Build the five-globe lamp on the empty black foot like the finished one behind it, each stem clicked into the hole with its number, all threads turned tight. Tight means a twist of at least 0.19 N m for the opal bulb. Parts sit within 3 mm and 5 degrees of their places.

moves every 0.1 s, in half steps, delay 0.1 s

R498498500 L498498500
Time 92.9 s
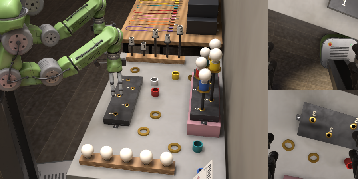C534 R472729601500600500490500599126t518426647i518574647m482574647r482426647e405690571 L448729702500600500511500401126t518574647i518426647m482426647r482574647e385692666

R498494500 L498494498
R498480498e500482500 L498480498e500482500
R498464498e500466500 L498464498e500466500
R498450498e502454500 L498450500e502456500
R498448500e502452500 L496448499e502456502
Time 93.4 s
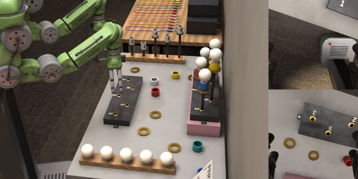C534 R472724601500600500490500599126t518426647i518574647m482574647r482426647e405686571 L448724702500600500511500401126t518574647i518426647m482426647r482574647e385688666

R498452500e502454500 L498450500e502456500
R498462498e500462500 L498462498e500458500
R498478498e498474500 L498478498e498470500
hold
hold
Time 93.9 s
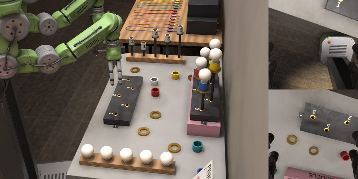C534 R472714601500600500490500599126t518426647i518574647m482574647r482426647e405675571 L448714702500600500511500401126t518574647i518426647m482426647r482574647e385677666

hold
hold
R500506476t500503500i500498500m500498500r500502500e499510494
R504516452t500508500i500492500m500492500r500508500e496522485 Le502500500
R510528431t500512500i500488500m500488500r500512500
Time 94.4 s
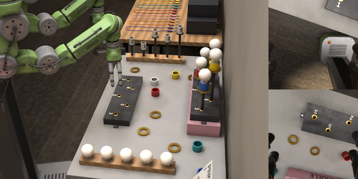C534 R472715598500600500490500599126t518428647i518572647m482572647r482428647e405676570 L448714702500600500511500401126t518574647i518426647m482426647r482574647e384677666

R514536417t500510500i500489500m500489500r500511500
R517544412t500508500i500489500m500489500r500511500e492518476 L498498498
R517546414t500506500i500489500m500489500r500511500
R515546413t500505500i500489500m500489500r500511500
R515544411t500505500i500489500m500489500r500511500
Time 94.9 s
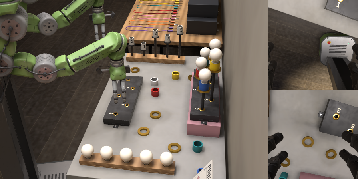C534 R477726576499600500490499599095t518443647i518554647m482554647r482446647e403682564 L448714702500600500511500401126t518574647i518426647m482426647r482574647e384677666

R515542411t500507500i500489500m500489500r500511500
R511540411t500508500i500490500m500490500r500510500
R508534406t500509500i500496500m500496500r500504500
R506528404t500509500i500496500m500496500r500503500
R502522403t500499500i500499500m500499500
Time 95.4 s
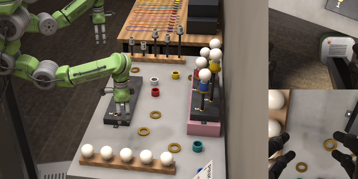C534 R480737551499600501490499599072t518454647i518541647m482541647r482459647e405687559 L448714702500600500511500401126t518574647i518426647m482426647r482574647e384677666

R500516403t500507499i500482497m500482497r500518497
R497510410t500501500i500499500m500499500r500501500
R494504418t500504500i500502500m500502500r500498500
R495500436t500502500
R495498457t500502500
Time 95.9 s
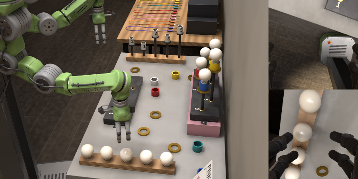C534 R481741527500600501490499599062t518459647i518537647m482537647r482463647e408687552 L448714702500600500511500401126t518574647i518426647m482426647r482574647e384677666

R495498479
hold
hold
hold
hold
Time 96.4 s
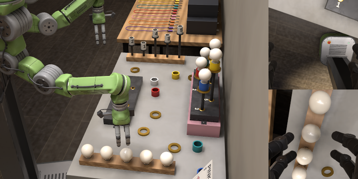C534 R480741523500600500490500599063t518460647i518539647m482539647r482461647e409687550 L448714702500600500511500401126t518574647i518426647m482426647r482574647e384677666

hold
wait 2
B503502497
B511507490
R498498502 B522514479
B533520468
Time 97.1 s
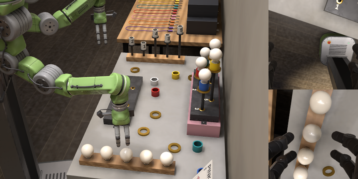C534 R480740522500600500492500600063t518460647i518539647m482539647r482461647e410687551 L451713701500600501509501400126t518574647i518426647m482426647r482574647e387677667

B542525459
B549528454
B552530451
B550529452
B546527455
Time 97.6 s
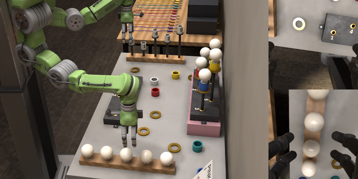C534 R490741520500600500508500600063t518460647i518539647m482539647r482461647e422687559 L491714702500600500492500400126t518574647i518426647m482426647r482574647e418677677

B540523461
B531518470
B520512480
B509506491
hold
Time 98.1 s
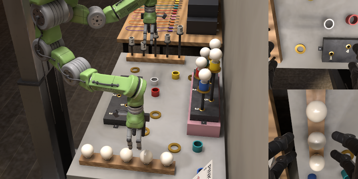C534 R495741516500600500520500598063t518460647i518539647m482539647r482461647e433687564 L518714697499600500480500402126t518574647i518426647m482426647r482574647e444676681

hold
hold
hold
hold
hold
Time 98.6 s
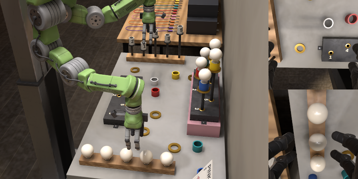C534 R493740516500600500520500598063t518460647i518539647m482539647r482461647e434687564 L516713697500600500481500402126t518574647i518426647m482426647r482574647e445677681

hold
hold
hold
L507502517500504500500t500498500i500502500m500502500r500498500
L524506537500508500500t500492500i500508500m500508500r500492500
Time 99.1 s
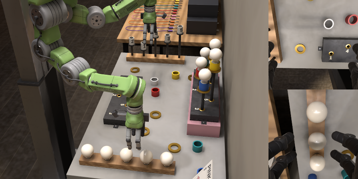C534 R494741516500600500520500598063t518460647i518539647m482539647r482461647e434687564 L517714697500600500481500402126t518574647i518426647m482426647r482574647e445677681

L537510557500514500500t500488500i500512500m500512500r500488500
L544512574500520498500t500489500i500511500m500511500r500489500
L544510587500526498500t500492500i500511500m500511500r500489500
L541508590500530498500t500494500i500511500m500511500r500489500e554498542
L539508592500532498500t500495500i500511500m500511500r500489500e551488543
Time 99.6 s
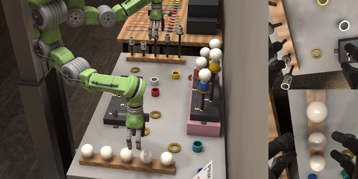C534 R494741516500600500520500598063t518460647i518539647m482539647r482461647e434687564 L528717715499600500463499407101t518559647i518442647m482442647r482558647e458678688

L539512590500532498500t500495500i500511500m500511500r500489500
L542520584502530498500t500493500i500511500m500511500r500489500
L545528579503528496500t500492500i500511500m500511500r500489500
L542532564503522496500t500491500i500512500m500512500r500488500
L535530547502516498500t500491500i500512500m500512500r500488500
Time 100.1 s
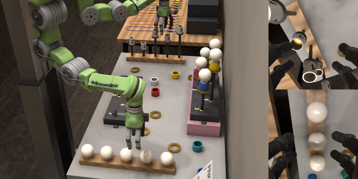C534 R494741516500600500520500598063t518460647i518539647m482539647r482461647e434687564 L540723738500600499439499421075t518549647i518458647m482458647r482542647e473677701

L522526528502510498500t500491500i500512500m500512500r500488500
L510522514t500492500i500511500m500511500r500489500
L502514502500502498500t500490500i500506500m500506500r500494500
Lt500488500i500504500m500504500r500496500
Lt500498499i500503499m500503499r500497499
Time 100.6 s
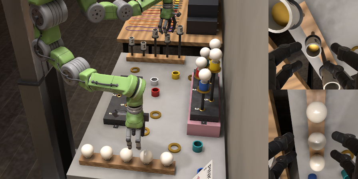C534 R494741516500600500520500598063t518460647i518539647m482539647r482461647e434687564 L545729744500600499434499425046t518535647i518473647m482473647r482527647e478678706

Lt500490497i500517495m500517495r500483495
Lt500497500i500501500m500501500r500499500
Lt500496501i500497501m500497501r500503501
Lt500499501
L496496499
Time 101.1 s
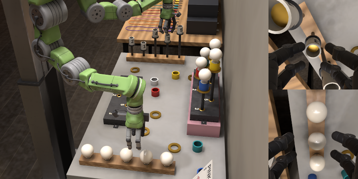C534 R494741516500600500520500598063t518460647i518539647m482539647r482461647e434687564 L545729744500600500434500425034t518527647i518477646m482477646r482523646e478678706

hold
hold
hold
L500508498
L500518498
L498530500
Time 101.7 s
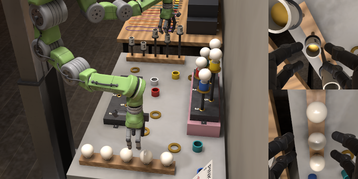C534 R494741516500600500520500598063t518460647i518539647m482539647r482461647e434687564 L545729743500600500434500425035t518526646i518475647m482475647r482525647e478678706

L498538500
L498538500
L498530500
L498518500
L496510499
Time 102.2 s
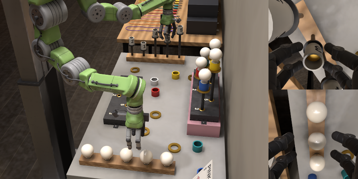C534 R494741516500600500520500598063t518460647i518539647m482539647r482461647e434687564 L545739744500600499434499425035t518526646i518475647m482475647r482525647e478682705

L496504497
hold
L498498500
hold
Lt500498500i500503500m500503500r500497500
Lt500492500i500508500m500508500r500492500
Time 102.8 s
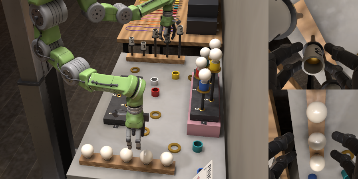C534 R494741516500600500520500598063t518460647i518539647m482539647r482461647e434687564 L545740744500600500434500425035t518526646i518475647m482475647r482525647e478682705

Lt500489500i500512500m500512500r500488500
Lt500488500i500512500m500512500r500489500
Lt500497499i500505498m500505498r500495498
Lt500492497i500513495m500513495r500487495
Lt500486493i500521489m500521489r500478489
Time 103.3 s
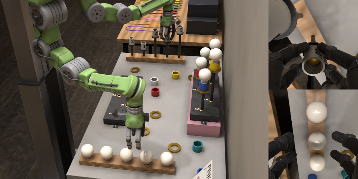C534 R494741516500600500520500598063t518460647i518539647m482539647r482461647e434687564 L545740744500600500434500425012t518514647i518486647m482486647r482514647e478682705

Lt500483492i500524488m500524488r500475488
Li500522489m500522489
Li500522489m500521489
hold
Lt499488494
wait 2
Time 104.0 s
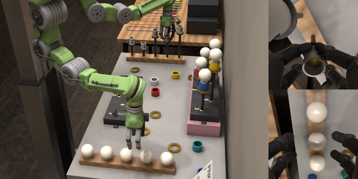C534 R494741516500600500520500598063t518460647i518539647m482539647r482461647e434687564 L545740744500600500434500425004t519510644i518490645m482490644r482511645e478682705

L498494498
L498478500
L496458499
L496444497
L493440493500502500500
L484444477500504500500
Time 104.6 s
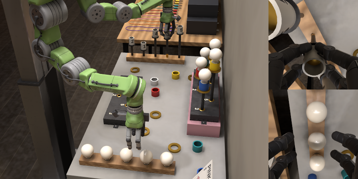C534 R494741516500600500520500598063t518460647i518539647m482539647r482461647e434687564 L545733743500600500434500425003t519509644i518490645m482490644r482511645e478680705

L473452455500506500500e478500474
L468464426500510500500
L470474404500514500500
L476482392500516502500
L482488389498516502500
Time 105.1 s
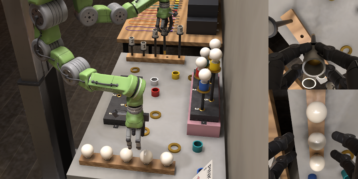C534 R494741516500600500520500598063t518460647i518539647m482539647r482461647e434687564 L539722729501600501428501430003t519509644i518490645m482490644r482511645e470679697

L487494388498518502500
L489496388498520502500
L489498388498520502500
L487500388498520502500
L484500390498522500500
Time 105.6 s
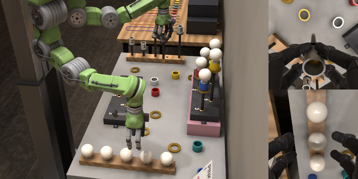C534 R494741516500600500520500598063t518460647i518539647m482539647r482461647e434687564 L535720699500600500418501443003t519509644i518490645m482490644r482511645e462679684

L480500389498522500500
L474502390500522502500
L468502393500520502500e476504472
L463504394498520500500e476510476
L457504397498520500500e473508479
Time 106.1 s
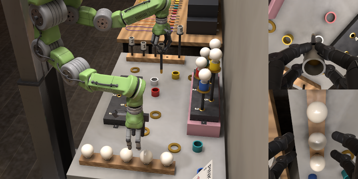C534 R494741516500600500520500598063t518460647i518539647m482539647r482461647e434687564 L530720669500600501408501461003t519509644i518490645m482490644r482511645e455679676

L450504400498520502500e473504481
L445506403498518502500e474502483
L439508406498516502500e474502487
L434508410498514502500e473502489
L429508415498512502500e475506492
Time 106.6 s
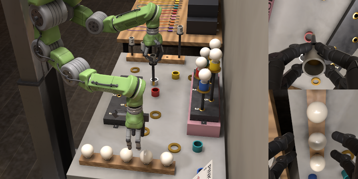C534 R494741516500600500520500598063t518460647i518539647m482539647r482461647e434687564 L516721642500600501403501477003t519509644i518490645m482490644r482511645e448680671

L425508416498510500500e475508494
L422510422498506500500e477506494
L419510425
L415510429
L412512432
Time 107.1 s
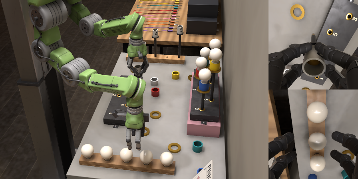C534 R494741516500600500520500598063t518460647i518539647m482539647r482461647e434687564 L496724620501600500401501485003t519509644i518490645m482490644r482511645e440682670

L410514436
L411514440
L423516452
L437516465
L461516481500500502500
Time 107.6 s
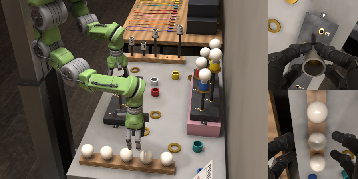C534 R494741516500600500520500598063t518460647i518539647m482539647r482461647e434687564 L474728603501600500401501484003t519509644i518490645m482490644r482511645e436681669

L481516493
L494512499
hold
hold
L497498504
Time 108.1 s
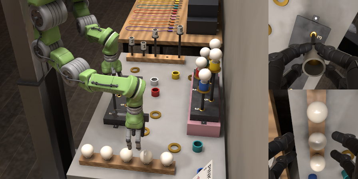C534 R494741516500600500520500598063t518460647i518539647m482539647r482461647e434687564 L469731600500600500401500484003t519509644i518490645m482490644r482511645e436682668

hold
hold
L499502504
L499506506
L497508506
L497508504
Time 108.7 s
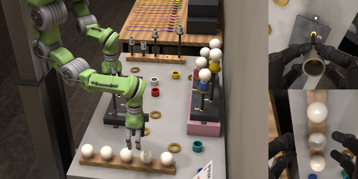C534 R494741516500600500520500598063t518460647i518539647m482539647r482461647e434687564 L468732600500600500401500485003t519509644i518490645m482490644r482511645e435682669

L497504504
L498502502
L498502502
L500502502
L500504502
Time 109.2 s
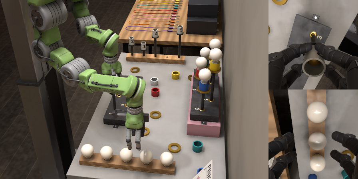C534 R494741516500600500520500598063t518460647i518539647m482539647r482461647e434687564 L468733601500600500401500484003t519509644i518490645m482490644r482511645e435683669

L499508504
L497510504
L498508502
L498504502
hold
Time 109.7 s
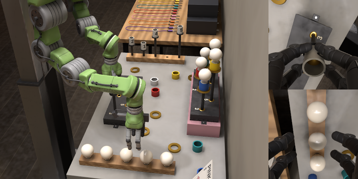C534 R494741516500600500520500598063t518460647i518539647m482539647r482461647e434687564 L468736601500600500401500485003t519509644i518490645m482490644r482511645e435684670

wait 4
L499498504
hold
hold
hold
L497510504
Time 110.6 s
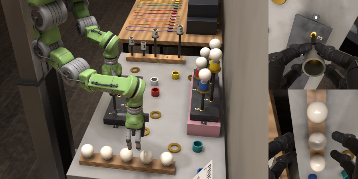C534 R494741516500600500520500598063t518460647i518539647m482539647r482461647e434687564 L468736601500600500401500485003t519509644i518490645m482490644r482511645e435684670

L497520504
L500524502
L500526502
L498528502
L497534506
